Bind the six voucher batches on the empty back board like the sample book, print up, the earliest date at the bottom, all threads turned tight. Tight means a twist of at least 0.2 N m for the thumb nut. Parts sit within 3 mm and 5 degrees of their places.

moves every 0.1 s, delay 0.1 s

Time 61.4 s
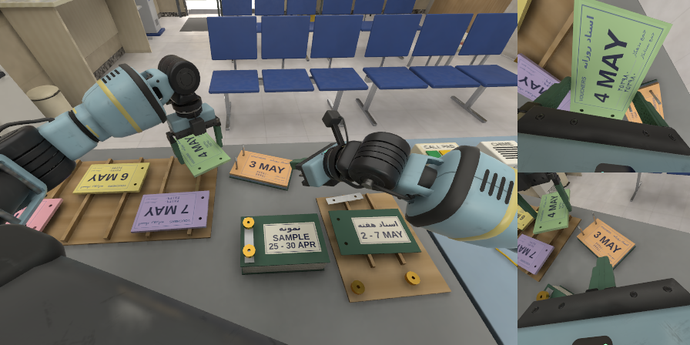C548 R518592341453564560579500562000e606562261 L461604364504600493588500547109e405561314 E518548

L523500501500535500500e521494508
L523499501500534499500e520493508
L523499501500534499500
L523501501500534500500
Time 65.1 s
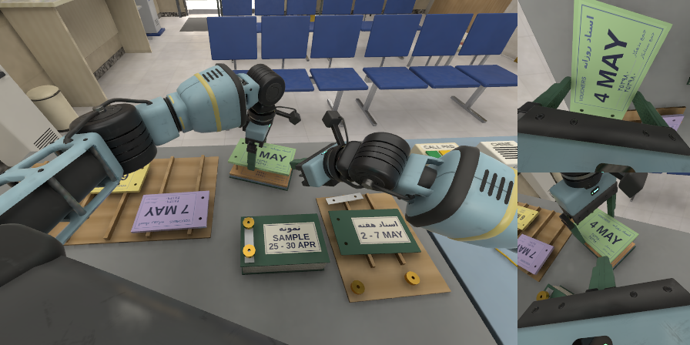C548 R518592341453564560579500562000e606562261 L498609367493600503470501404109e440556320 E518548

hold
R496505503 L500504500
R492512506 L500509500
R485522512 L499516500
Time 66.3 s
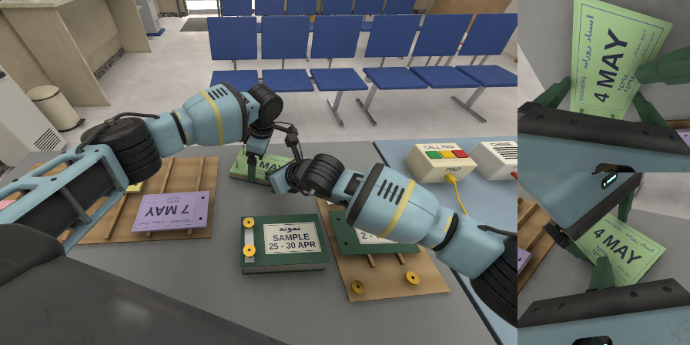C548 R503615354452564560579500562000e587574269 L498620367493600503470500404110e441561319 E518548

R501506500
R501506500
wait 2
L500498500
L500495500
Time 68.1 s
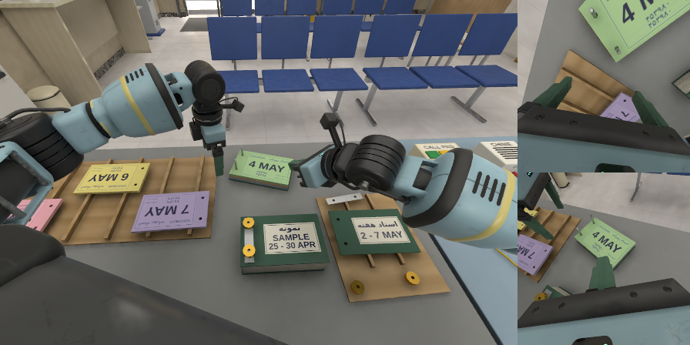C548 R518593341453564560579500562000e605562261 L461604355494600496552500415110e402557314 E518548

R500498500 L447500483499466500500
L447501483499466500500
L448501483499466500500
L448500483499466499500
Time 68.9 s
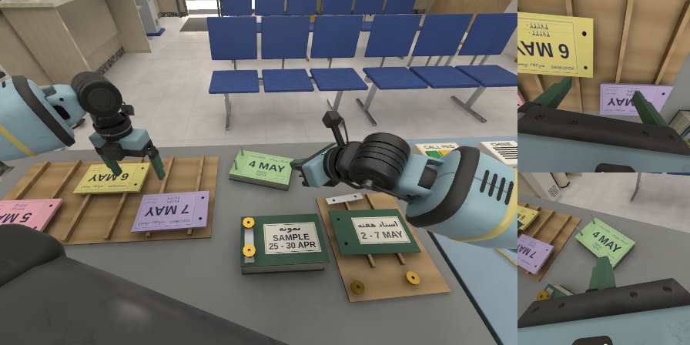C548 R518593341453564560579500562000e606562261 L415605341502600492600498501110e366550286 E518548

L448500484500467499500
L447500483500467500500
L448500483500467500500
L448500483500466500500
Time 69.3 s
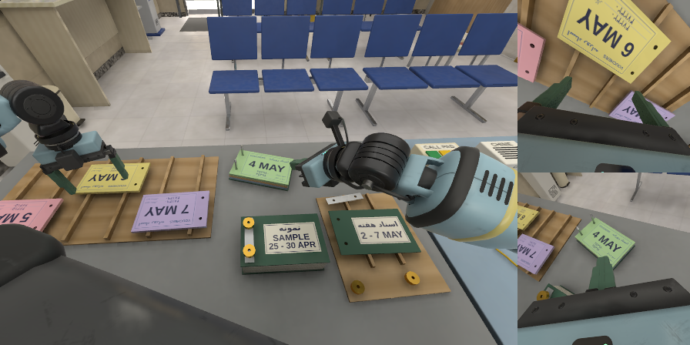C548 R518593341453564560579500562000e606562261 L393605334507600494587497549110e356541269 E518548

L448500483500466500500
L448500483501467500500
L448500483501467500500e495483470
L449500484500467500500e496489472
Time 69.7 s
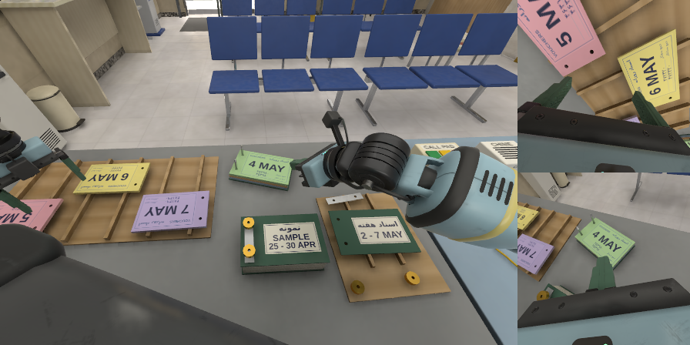C548 R518592341453564560579500562000e606562261 L370605327509600499552496585110e353531254 E518548

L454503485500469500500
L461507487500473500500
L470512490500478500500
L478514493501482501500
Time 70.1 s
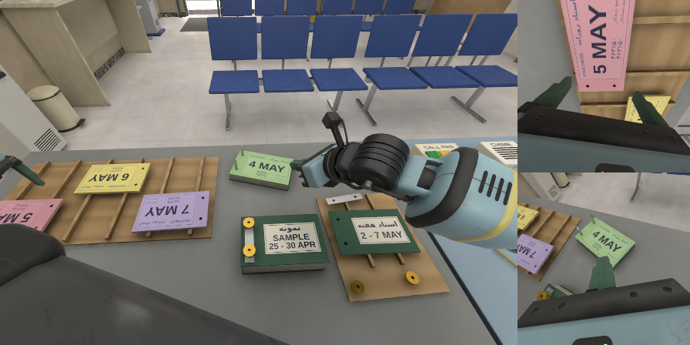C548 R518593341453564560579500562000e606563261 L353608322510600502513496599110e352529248 E518548

L485515495500486501500
L489512497500490500500
L494507499500494500500
L498503499
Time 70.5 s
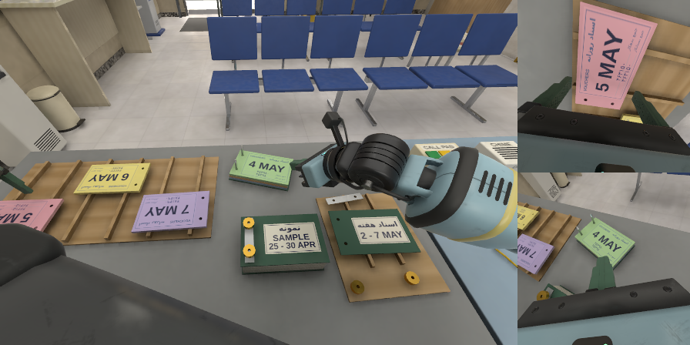C548 R518593341453564560579500562000e606563261 L348613320509600504496496600110e352529247 E518548

hold
hold
hold
L500503500
L500506500
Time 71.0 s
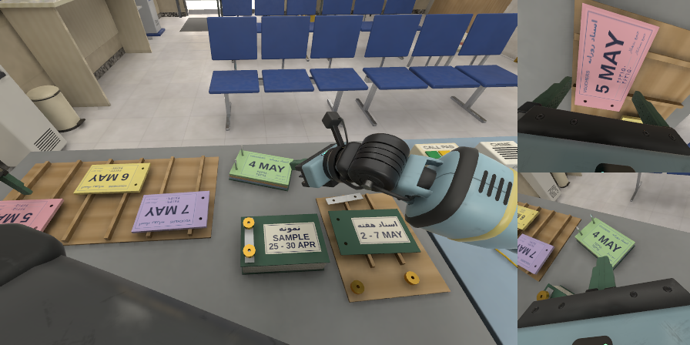C548 R518593341453564560579500562000e606563261 L348614320508600504496496600110e352529248 E518548

L500510500
L500511501
L500509502
L500507502
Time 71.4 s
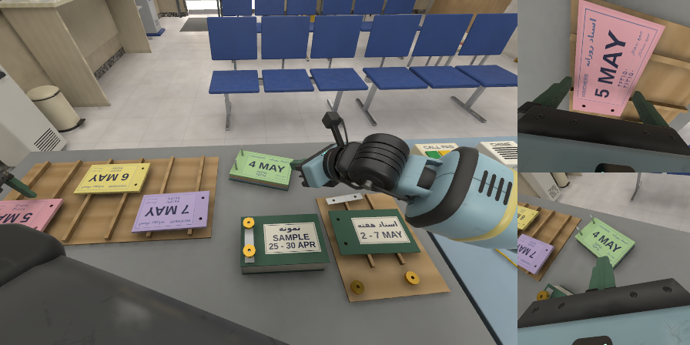C548 R518593341453564560579500562000e606563261 L348617321508600504496496600110e352530249 E518548

L500505502
L500505502499500500500
L500505502498500500500
L500505502498500500500
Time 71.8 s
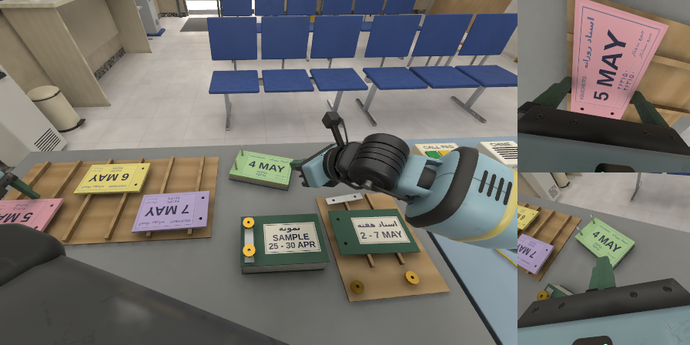C548 R518593341453564560579500562000e605563261 L347619322508600502496498600110e352531251 E518548

L500504501498501500500
hold
hold
L500501500500500500490
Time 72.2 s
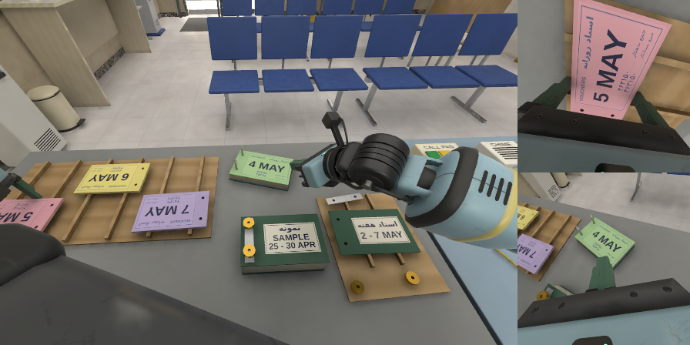C548 R518593341453564560579500562000e606563261 L348620322508600501497500600110e352532252 E518548

hold
hold
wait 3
L500497500
L501491500500501500500
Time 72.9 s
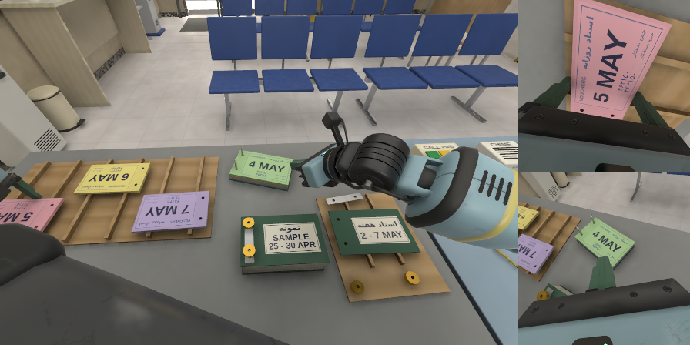C548 R518593341453564560579500562000e606563261 L348620322508600500497500600109e352532252 E518548

L505479501500506500500
L511469503500513500500
L521468506500521500500
L531473510499527500500
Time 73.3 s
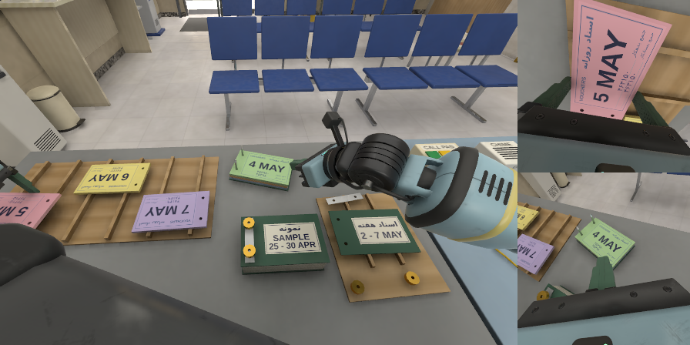C548 R518593341453564560579500562000e606562261 L351610322508600500511500599109e352530250 E518548

L542484513499530500500e501508512
L549494514500532500500e501514516
L552499515500532499500
L552499516500532499500
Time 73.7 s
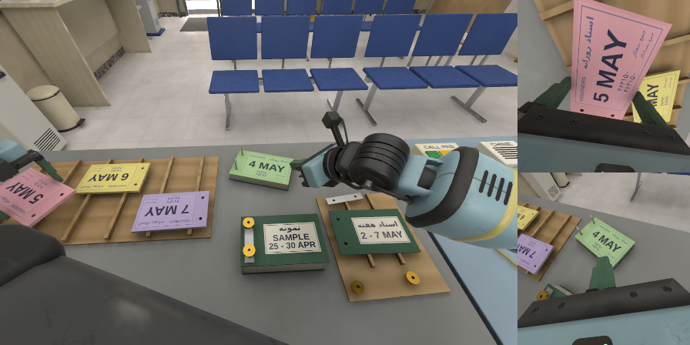C548 R518593341453564560579500562000e606562261 L370605328507600496554500584109e353534257 E518548

L553501515499532500500
L553500515500532500500
L553500515500532500500
L552500515500532500500
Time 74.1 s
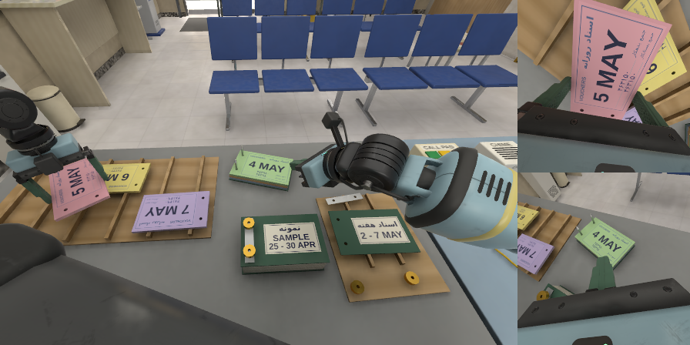C548 R518593341453564560579500562000e606563261 L393605334504600493587500549109e357542271 E518548

L553500515500532500500
L553500516500531500500
L553499516500531499500
L553500515500532499500
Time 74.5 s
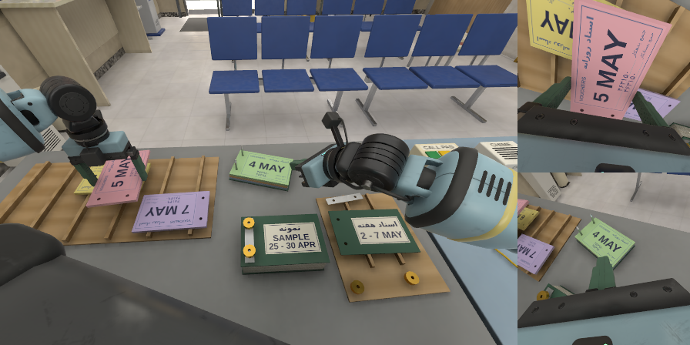C548 R518593341453564560579500562000e606563261 L413605340500600492600501509109e365550284 E518548

L553500515500532500500
L553500515501532500500
L553500515501532500500e539508533
L553500515500532500500e541505531
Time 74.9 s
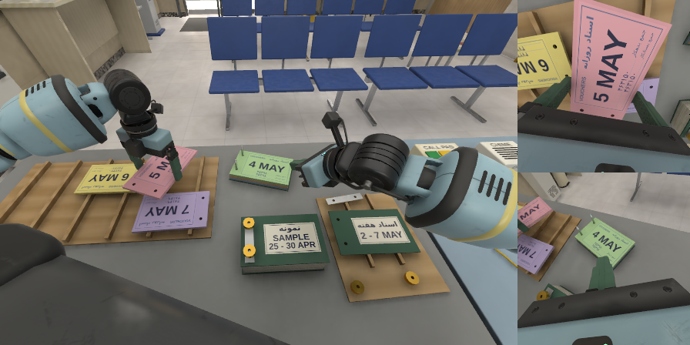C548 R518593341453564560579500562000e606563261 L439605347496600493590500456109e384558303 E518548

L553499515500531500500e545504529
L553500515500531499500e546503525
L553500515500532499500e547501522
L552500514501532500500e548499519
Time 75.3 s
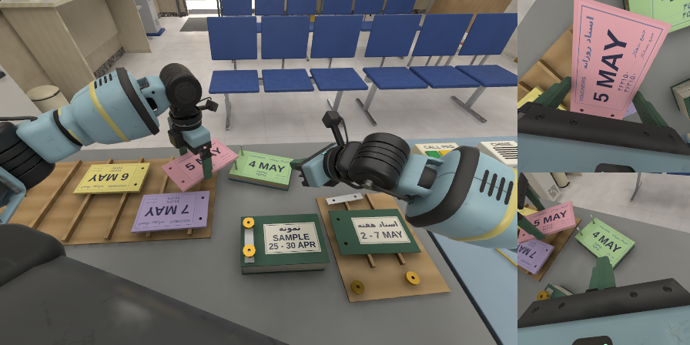C548 R518593341453564560579500562000e606562261 L462604353494600495559500419109e404559314 E518548

L553499515501532500500e550497516
L553499515500532499500e551495513
L553500515500532499500e551494510
L552500514501532499500e552493507
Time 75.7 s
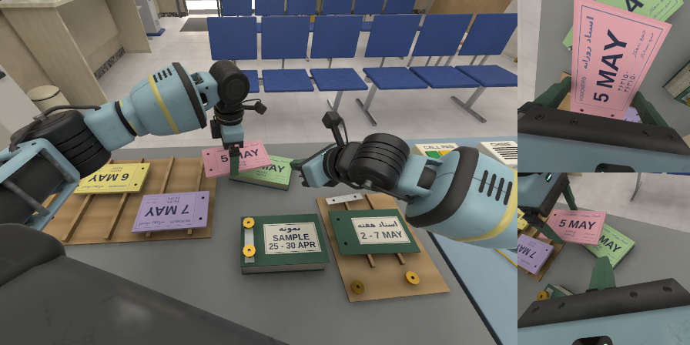C548 R518593341453564560579500562000e606562261 L482604359492600498521500402109e421557319 E518548

L547501513501529499500e548492503
L539502511500524499500
L524503507500516500500
L512503504501508500500
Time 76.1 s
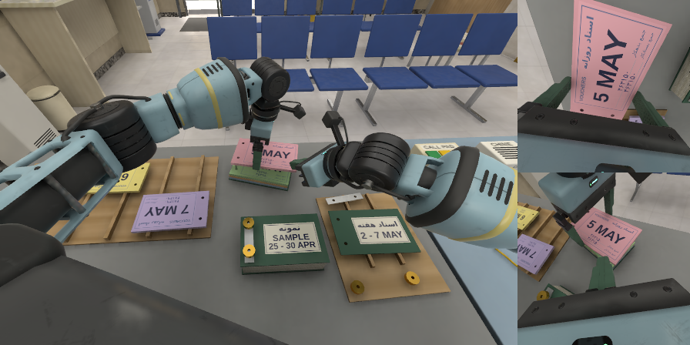C548 R518593341453564560579500562000e605562261 L503605364493600502475500403109e444554320 E518548

L504501502501503499500
hold
hold
L497500501
